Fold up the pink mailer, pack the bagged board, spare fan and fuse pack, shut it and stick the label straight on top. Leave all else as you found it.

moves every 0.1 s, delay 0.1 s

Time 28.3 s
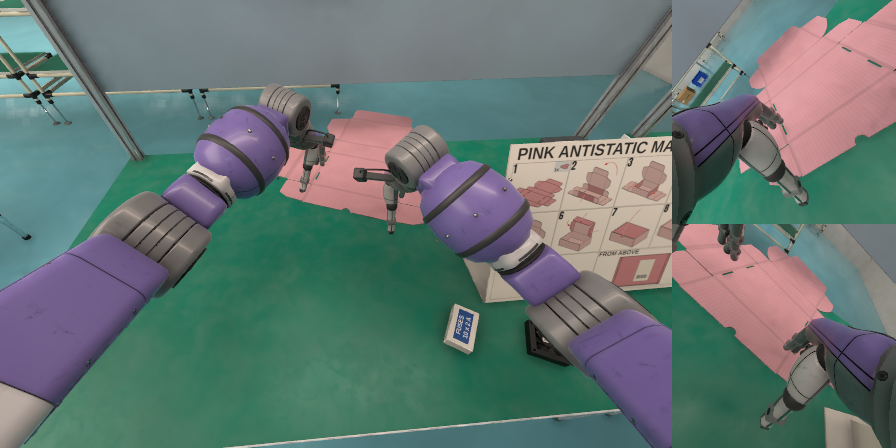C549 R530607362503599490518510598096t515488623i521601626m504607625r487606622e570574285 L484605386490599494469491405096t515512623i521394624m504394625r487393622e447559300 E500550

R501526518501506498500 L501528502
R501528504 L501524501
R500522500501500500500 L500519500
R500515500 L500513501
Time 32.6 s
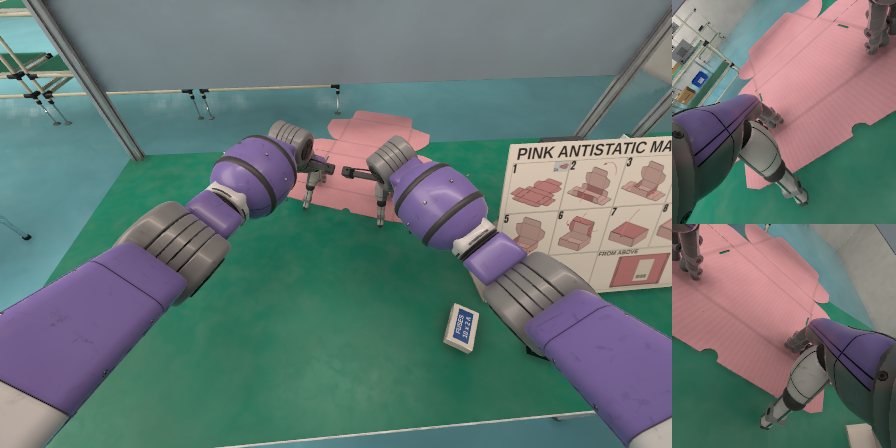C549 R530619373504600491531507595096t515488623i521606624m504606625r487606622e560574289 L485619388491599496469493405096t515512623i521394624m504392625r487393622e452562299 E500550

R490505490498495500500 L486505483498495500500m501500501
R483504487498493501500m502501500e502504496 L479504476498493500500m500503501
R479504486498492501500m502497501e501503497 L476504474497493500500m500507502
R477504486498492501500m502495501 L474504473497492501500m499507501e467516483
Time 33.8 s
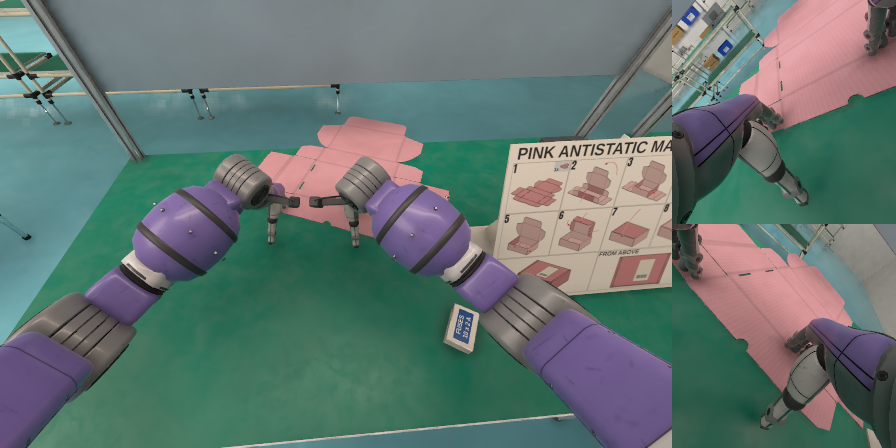C549 R510619358507600493505507600096t515488623i521606624m504607625r487606622e559579284 L462619360493600494495494400096t515512623i521394624m504394625r487393622e420580278 E500550

R483504478498493500500m501496501 L482504466497493501500
R483504479498493500500 L483504467497493500500m500502501
R482504478497492500500 L483502468498493500500m500499500
R483504478497492500500 L483502468498492500500e482500478
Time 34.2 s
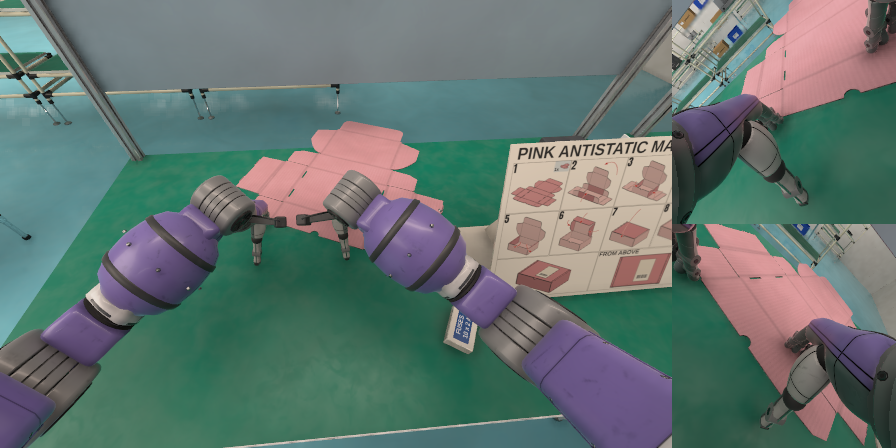C549 R503619350508600494495506600096t515488623i521606624m504607625r487606622e559582281 L455620346494600493505493400096t515512623i521394624m504396626r487393622e412582268 E500550

R483504479498493500500m501494501 L484502468498493500500
R485504482498494500500 L486502473498494500500m499500500
R488504485498495500500 L489502479498495500500
R493504491497496500500 L493502487
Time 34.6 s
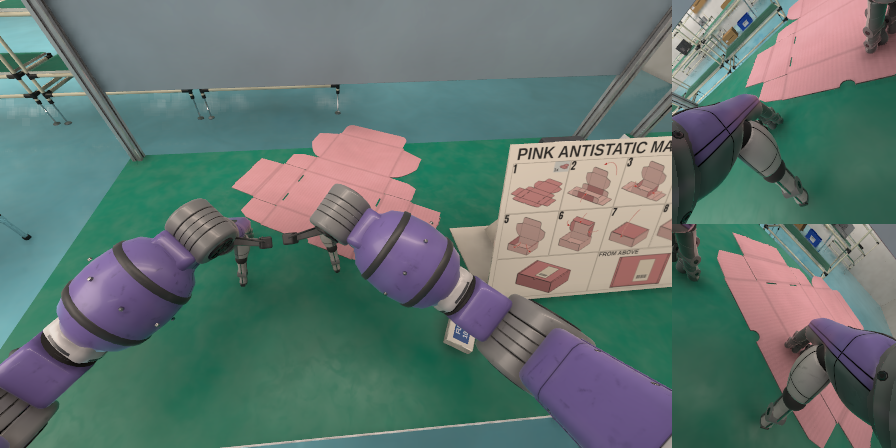C549 R496619342508600495486506599096t515488623i521606624m504606625r487606622e558584279 L449620335495600492515493401096t515512623i521394624m504394625r487393622e405583259 E500550

R497504496
Rm502495501 Lm500502501
Lm500503501
hold
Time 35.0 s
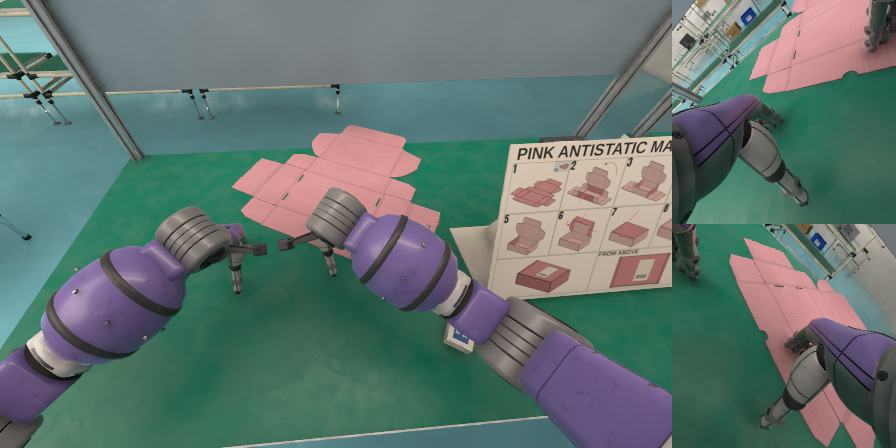C549 R495619340508599494483507598096t515488623i521606624m503606625r487606622e557584279 L447620332495599491517492402096t515512623i521394624m504392625r487393622e404583256 E500550

hold
Rm503496501
Lm500503501
Lm500504501
hold
Rm502497501
hold
Lm500504501
hold
Rm502498501 Lm500505501
hold
hold
Rm502498502
hold
Rm502499501
Rm502499501
hold
hold
Rm502500500
hold
hold
hold
hold
Rm501500501
hold
hold
Rm502501500
hold
Lm500503501
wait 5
Lm500503500
Rm502501501
hold
hold
hold
Lm500502501
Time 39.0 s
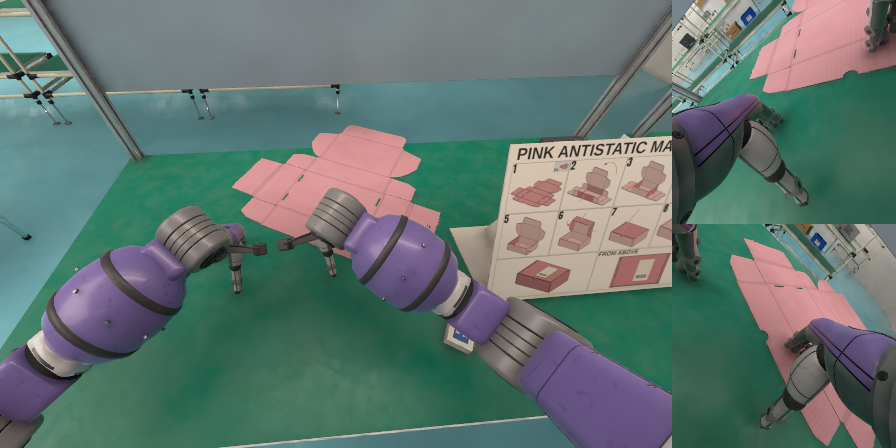C549 R495619340508600494483507598096t515488623i521606624m504606625r487606622e557584279 L447620332495599491517492402096t515512623i521394624m504394625r487393622e404583256 E500550

hold
hold
Rm502502500
hold
hold
hold
Lm501501501
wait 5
L500494500m500501500
L501486503
L506481517499502500500m499500500
L512482531499503500500m500499500
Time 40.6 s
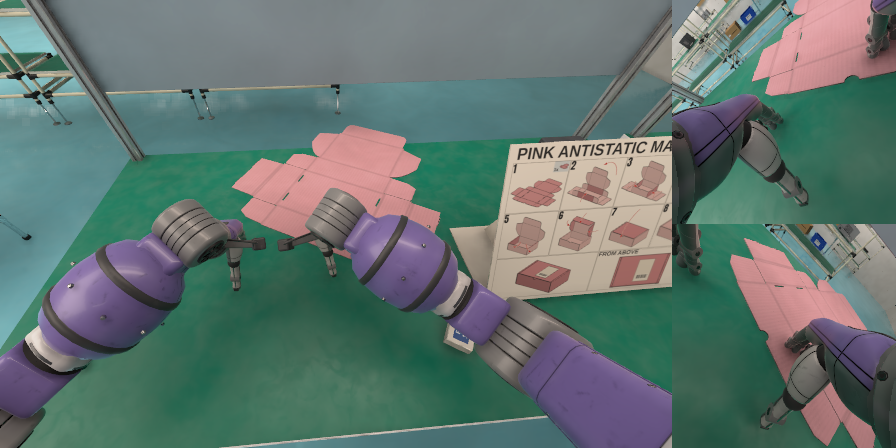C549 R495619340508599494483507598096t515488623i521606624m504606625r487606622e557584279 L448616332495599491517492402096t515512623i521394624m504395626r487393622e404582257 E500550

L516486542500505500500
L517489548500505500500
L517493549500505500500
L518494550500504500500
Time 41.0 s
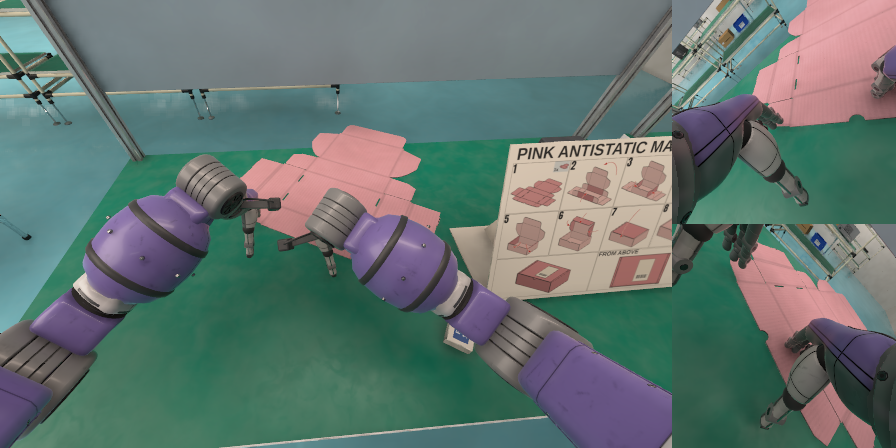C549 R495619340508599494483507598096t515488623i521606624m504606625r487606622e557584279 L454611350494599490511491401096t515512623i521394624m504394626r487393622e412580271 E500550

L518499549501503500500e529485534
Rm502503500 L518503551e532483533
L517506551e536481532
L517507549
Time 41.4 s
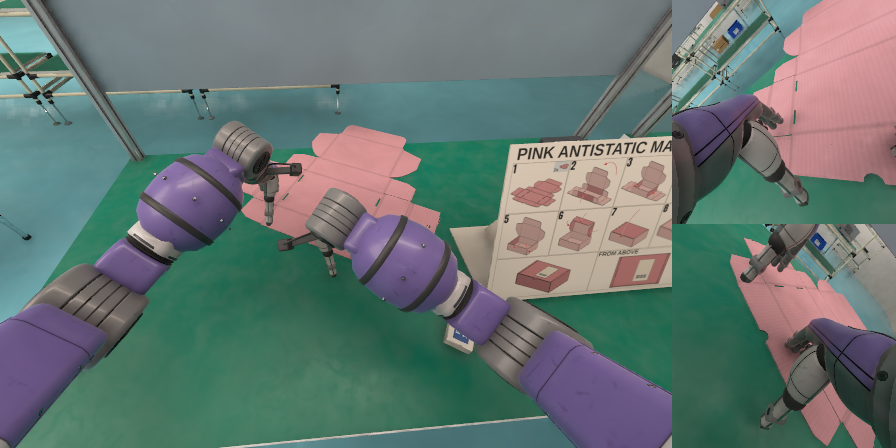C549 R495619340508599494483507598096t515488623i521606624m504606625r487606622e557584279 L462611370493599490507490401096t515512623i521394624m504394626r487393622e425574286 E500550

L514510542
L511514533
L506517520
L502518508
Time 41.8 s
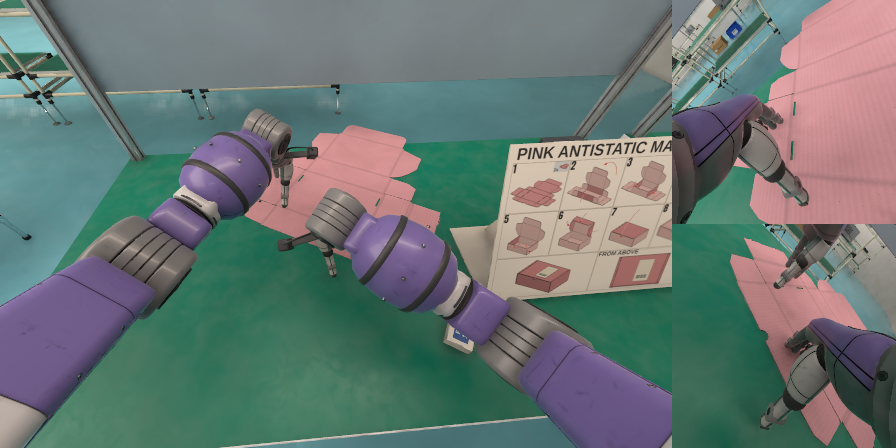C549 R495619340508599494483507598096t515488623i521606624m504606625r487606622e557584279 L467615386494599490507490401096t515512623i521394624m504394626r487393622e441565296 E500550

L499517501
R499504499 L498513499
R496504496 L493508493
R494504494m501502501e498500501 L487507485499499500500m500499500
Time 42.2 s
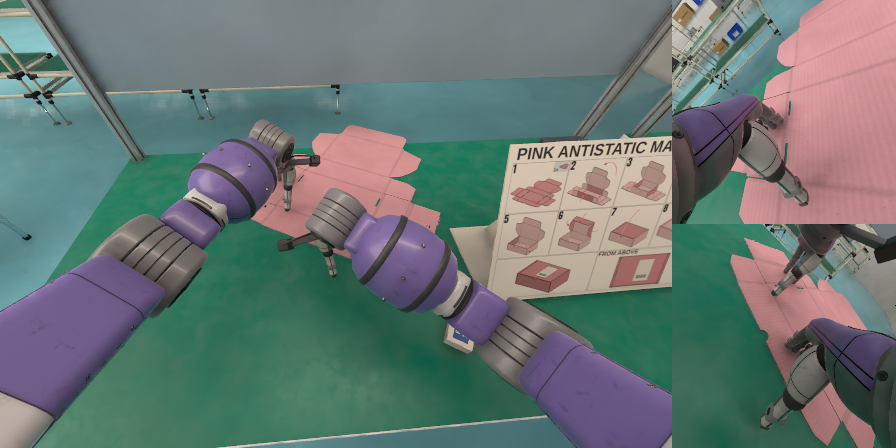C549 R494619340508599494483507598096t515488623i521606624m504607625r487606622e557584279 L467619387493599492507492401096t515512623i521394624m504394625r487393622e444565297 E500550

R491504492e497500501 L480506478m499501500
R491504492m502498501 L476505474498498500500
R491504491m503496501 L475505471m498505501
R492504491m503494501 L476505471497498500500m498506502
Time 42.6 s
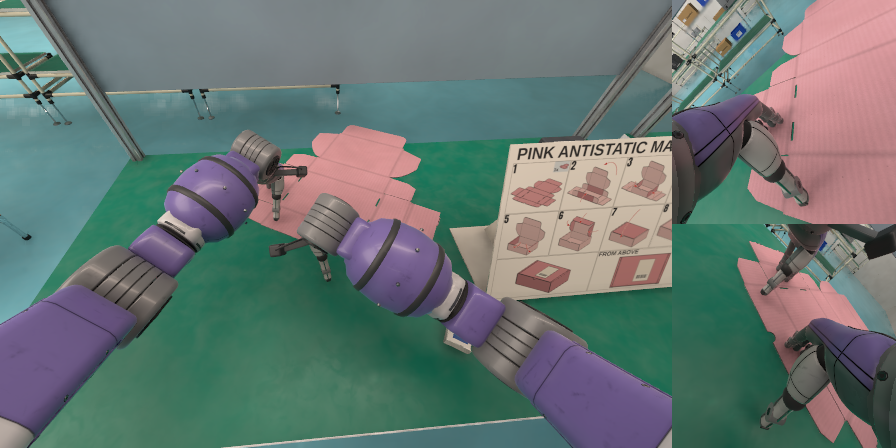C549 R491619337508600494483507598096t515488623i521606624m503612625r487606622e556584279 L460620378493600493508494401096t515512623i521394624m505390624r487393622e434572291 E500550

R492504491m503493501 L476505472497498500500
R492504491m502492502 L474505472497497500500m498507502e471507479
R492504491m502491502 L473505473m498508502
R492504491m502491502 L473505474497498500500
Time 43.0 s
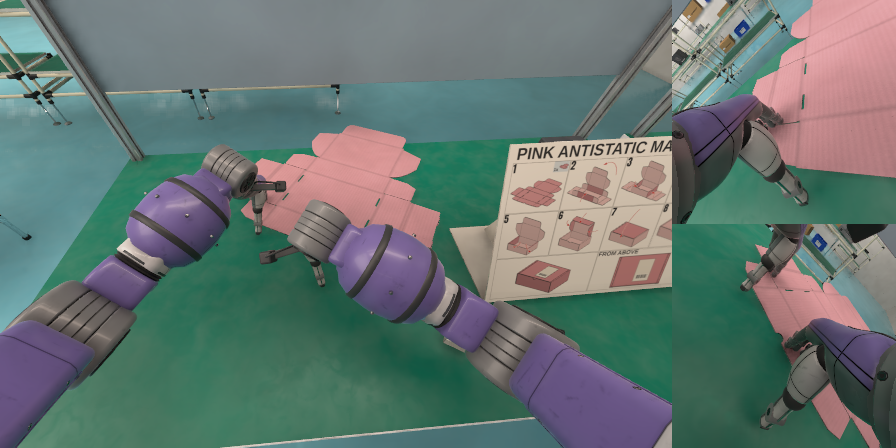C549 R488620334508600494483507598096t515488623i521606624m504610625r487606622e554585278 L451620367493600493510494401096t515512623i521394624m504391625r487393622e422577282 E500550

R492504491m501492502 L473505474497498499500m499507502
R493504491m501493501 L472505474497497499500
R493504491 L472505475497497500500
R492504491m501494501 L472505475m500506501
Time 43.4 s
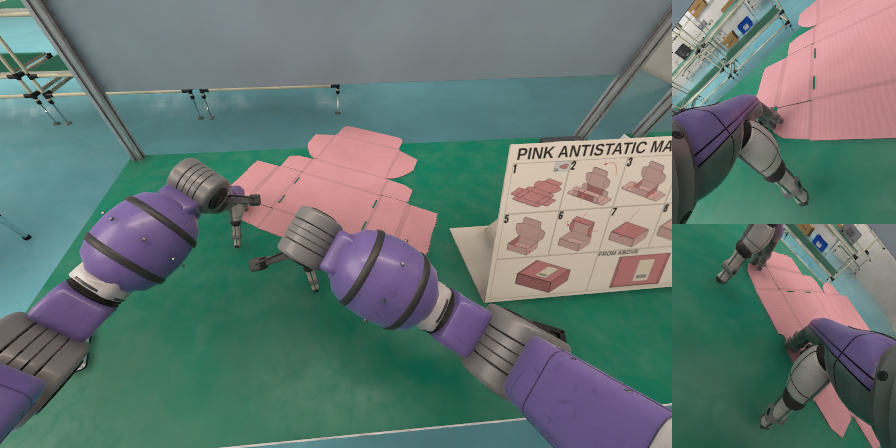C549 R485619332508600494483507598096t515488623i521606624m505606625r487606622e552586278 L440619358494600493513494401096t515512623i521394624m504394625r487393622e411578273 E500550

R492504491 L472506475497498500500
R493504491 L473503475497497500500m501500500
R493504491m500497501 L473503475m500499500
R492504491 L473503476498498500500m500499500
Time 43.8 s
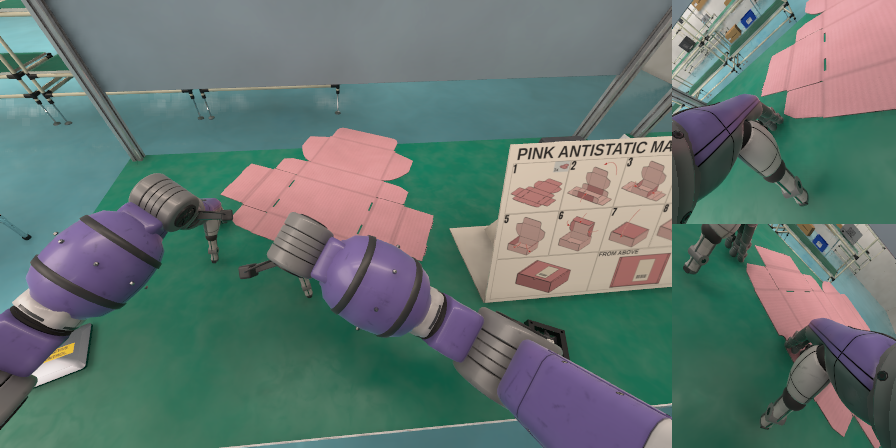C549 R482619329508600494483507598096t515488623i521606624m504605625r487606622e550587277 L430620348494599492515493401096t515512623i521394624m504396626r487393622e402577263 E500550

R492504491m501497501 L476503479m499499500
R493504491m502497501 L482503484498498500500
R496504494m502498501 L490503491
hold
